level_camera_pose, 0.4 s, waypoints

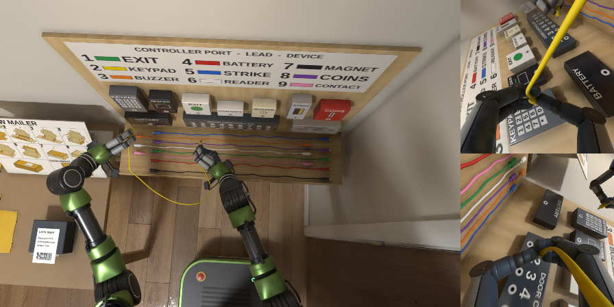R -127 1134 276, -67 5 74, -39 -87 -29, 0, tips 0 -6 126, 12 5 129, -12 13 132. L -313 993 290, 80 9 60, -37 85 37, 0, tips 0 7 126, 12 -4 129, -12 -12 131. Base. Camera 1268, -2 98 22, 100 2 0
R468783319433505574461413471000t500500500i500500500m500500500 L422748322580509560463585537000t500500500i500500500m500500500 B500500500

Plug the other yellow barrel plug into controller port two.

R469787326433507574458414470000t500510494i500494496m500485492 L422752329580511559462585536000t500489493i500507495m500513492
